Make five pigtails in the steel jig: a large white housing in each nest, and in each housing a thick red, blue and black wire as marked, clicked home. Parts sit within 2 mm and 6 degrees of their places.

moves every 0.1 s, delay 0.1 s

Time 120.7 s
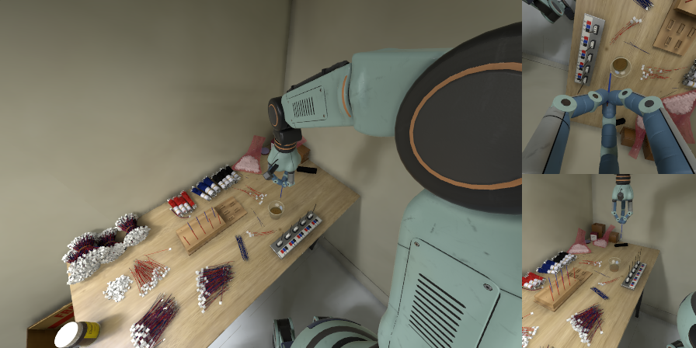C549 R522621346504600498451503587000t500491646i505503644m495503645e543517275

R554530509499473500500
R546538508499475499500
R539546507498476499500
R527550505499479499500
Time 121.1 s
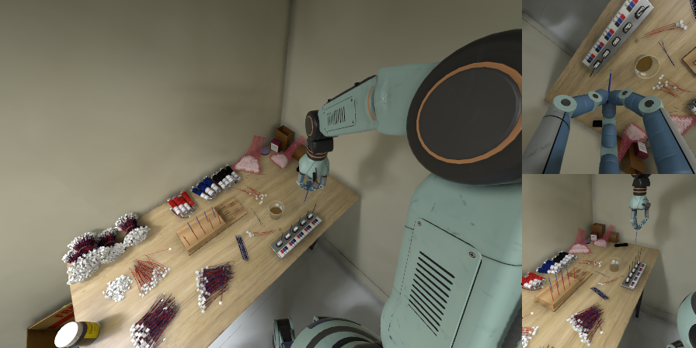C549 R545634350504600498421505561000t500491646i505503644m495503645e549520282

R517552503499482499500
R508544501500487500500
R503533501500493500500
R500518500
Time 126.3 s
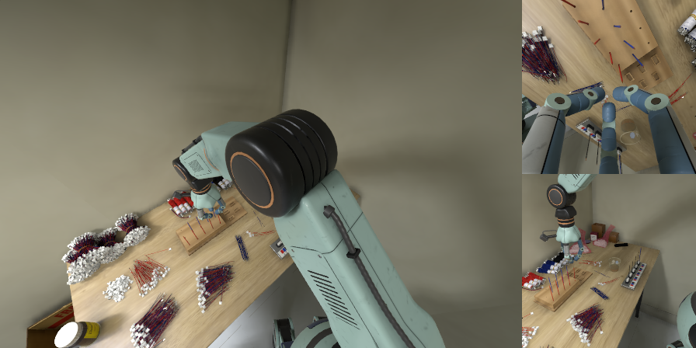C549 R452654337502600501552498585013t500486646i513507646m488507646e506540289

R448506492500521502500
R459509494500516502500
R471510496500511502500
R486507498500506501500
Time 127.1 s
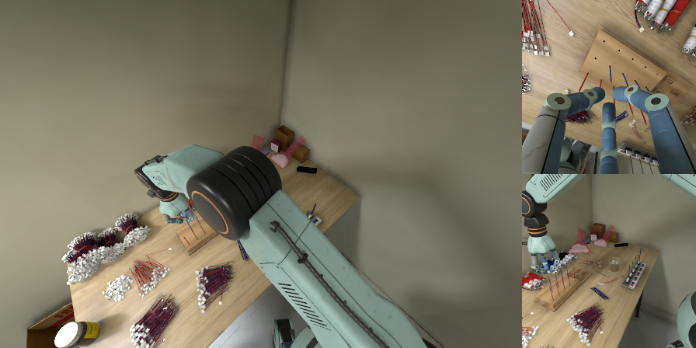C549 R429658333500600500577500564013t500486646i513507646m488507646e491554288

R496514504501500496500
R496522503
R499526501
R502521501501500500500
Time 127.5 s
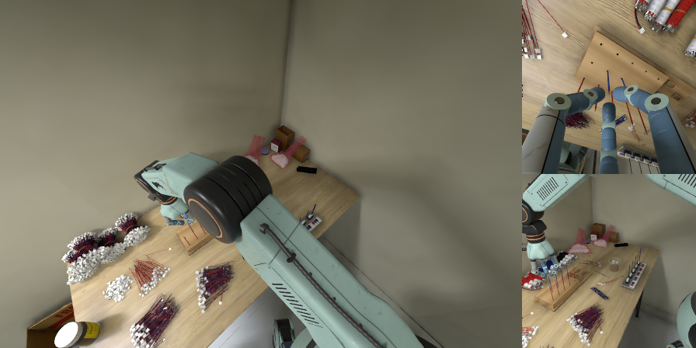C549 R428665334503600501577497564013t500486646i513507646m488507646e489560289

R501512500
R500505500
hold
hold
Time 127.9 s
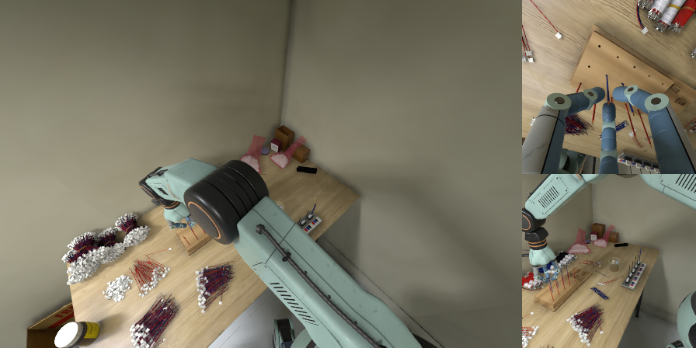C549 R429670335503600501577496564013t500486646i513507646m488507646e487563290

hold
Rt500506500i493496499m507496499
hold
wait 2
Rt500502500i497499499m503498499
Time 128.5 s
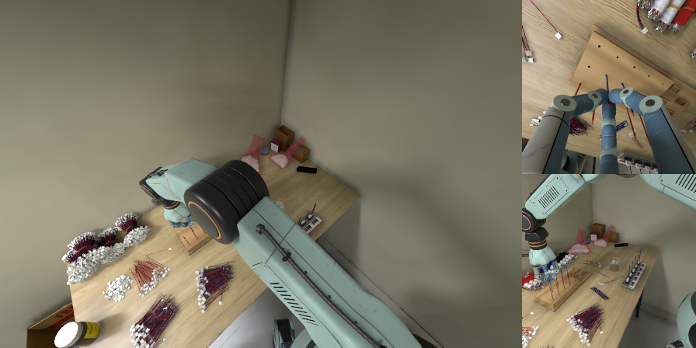C549 R429670335503600501577496564001t500491646i507504646m493504646e487563290

Rt500504501i495498499m505498499
Rt500505501i494497499m506497498
Rt500505500i493497498m507496497
Rt500505497i492496496m507495495
Rt500505495i492496495
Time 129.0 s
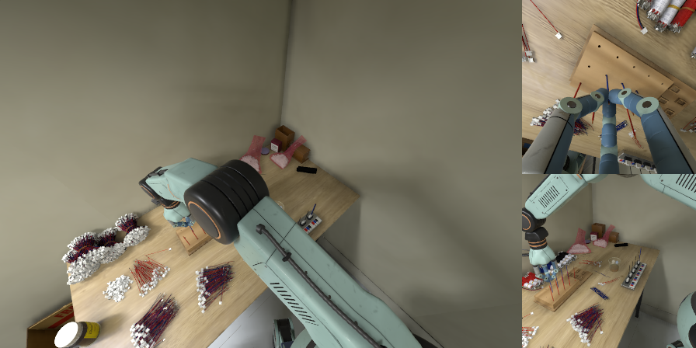C549 R429669335503600502577497564000t500492649i506504647m494504647e487563290

hold
hold
R500487500
R500472501500499500500
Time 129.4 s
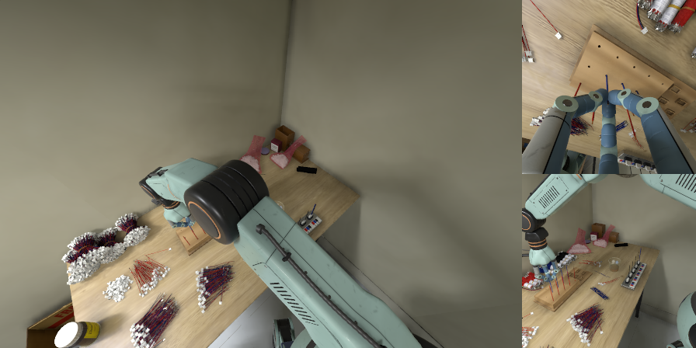C549 R429669335503600501577496564000t500491647i505503646m494503646e487563290

R500456501500496500500
R501445502499492500500
R503439502499487499500
R507439502499483499500
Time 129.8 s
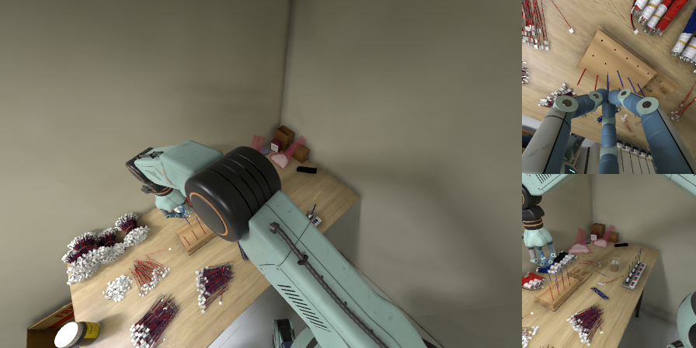C549 R429648335503600501570497571000t500491647i505503646m494503646e491554288

R516443503498480499500
R529451504498478499500
R546472504498477499500
R559491504498476499500
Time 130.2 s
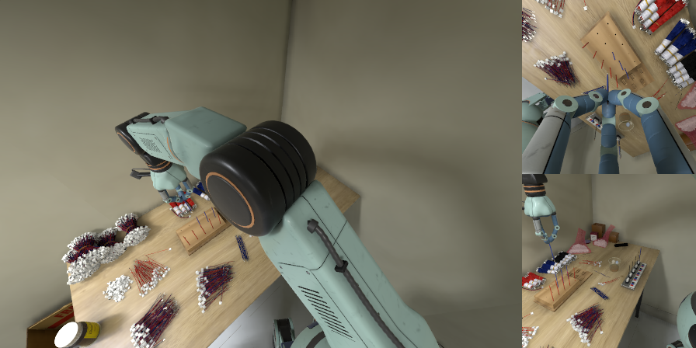C549 R439625337503600501545497589000t500491647i505503646m494503646e500541284

R564500505498475499500
R564500505498474499500
R565500505498474499500
R564500505498474499500
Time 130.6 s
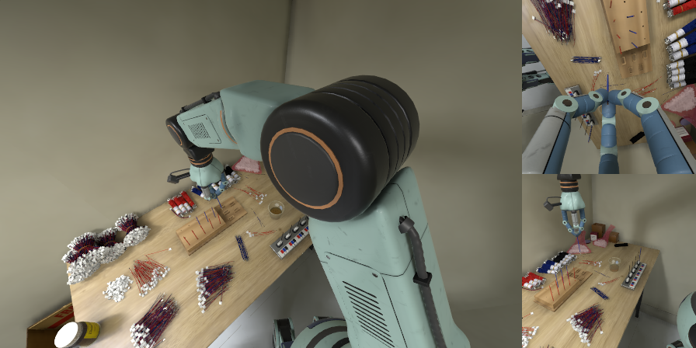C549 R467625338504600500508499600000t500491647i505503646m494503646e517528281

R564501505498473499500
R564501504498473499500
R564500505498474499500
R564500505498474499500
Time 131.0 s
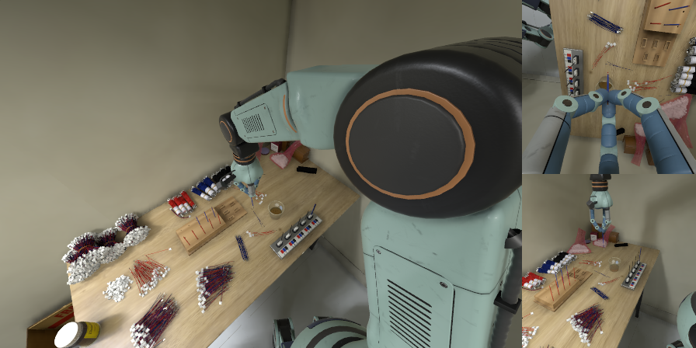C549 R495625340504600500468502595000t500491647i505503646m494503646e531520277

R563500505498475499500
R563501505498475499500
R563507505498475499500
R560515505499476499500
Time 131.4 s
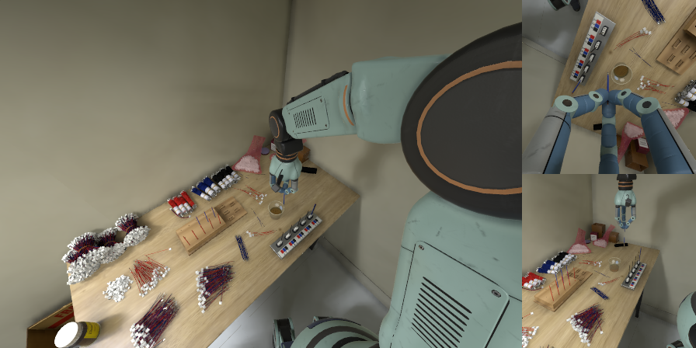C549 R523625342505600499434504575000t500491647i505503646m494503646e542516274

R550531504499477499500
R537546504498479499500
R523555503498481499500
R512556502499483499500
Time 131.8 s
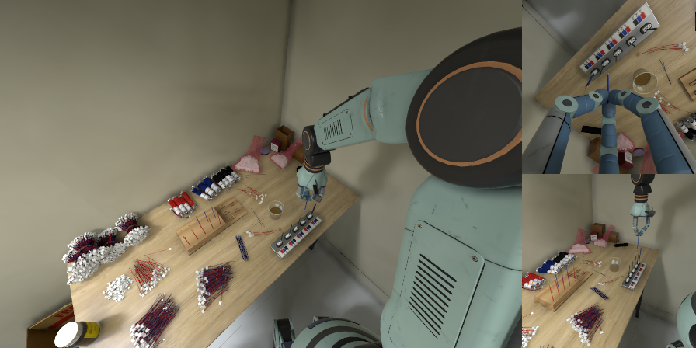C549 R543641343506600498413506549000t500491647i505503646m494503646e547519280

R505547501500488500500
R501534500500494500500
R500519499501497500500
hold
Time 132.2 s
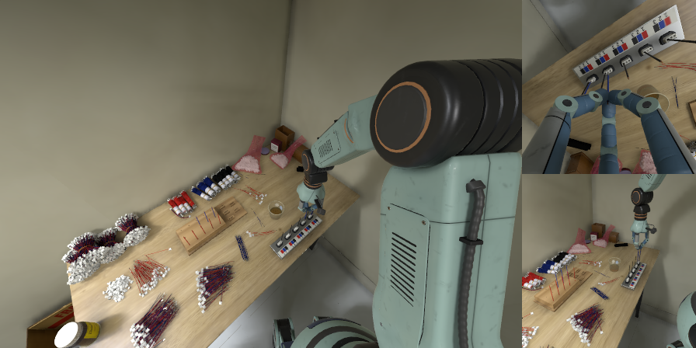C549 R545659343506600498407506535000t500491647i505503646m494503646e547527292

hold
hold
R502501503500500501500
R504502505500501503500
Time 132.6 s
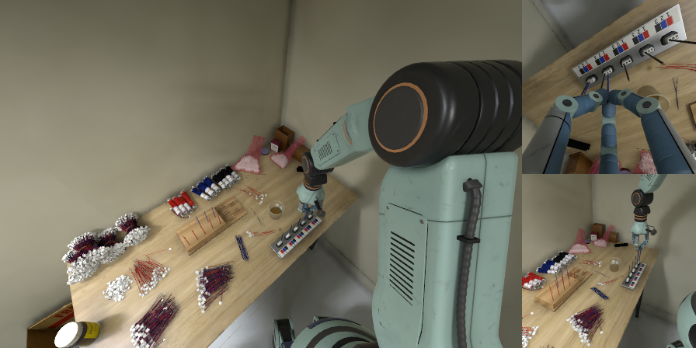C549 R545659344506600499406506535000t500491647i505503646m494503646e547528293

R504504503
R502505501
R500507500
R500507500
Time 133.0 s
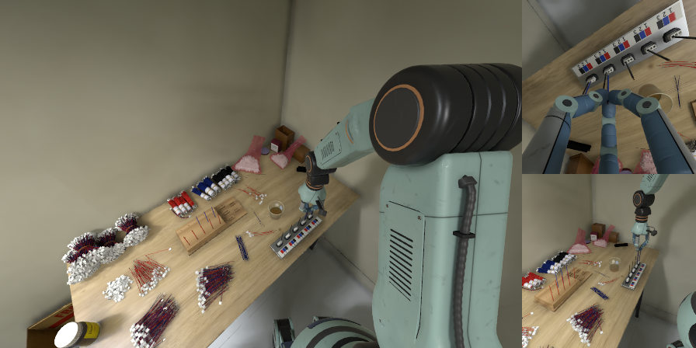C549 R546661345503600499407504535000t500491647i505503646m494503646e548529294

R500505500
hold
hold
hold
R500502500
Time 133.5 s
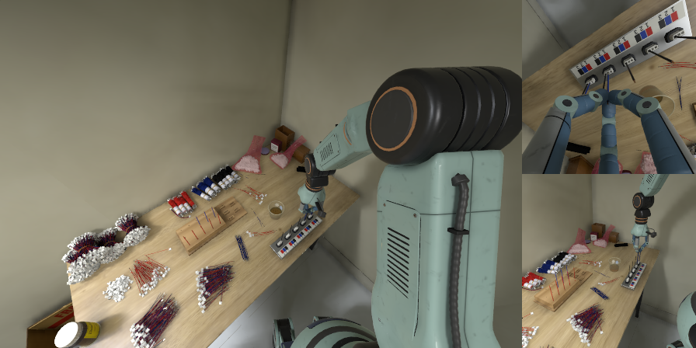C549 R546663345503600499407504535000t500491647i505503646m494503646e548530296

R500505500
R501507500
R501507500
R500505500
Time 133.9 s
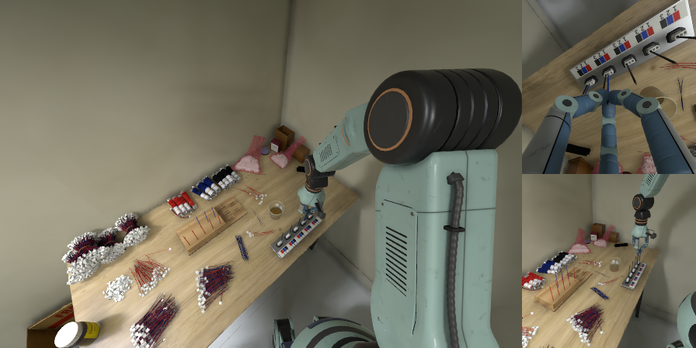C549 R547665345503600499407504536000t500491647i505503646m494503646e548531297

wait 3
Rt500501500i501500500m499500500
Rt500500499
Rt500498500i503501500m497501500
Rt500496500i504502500m496502500
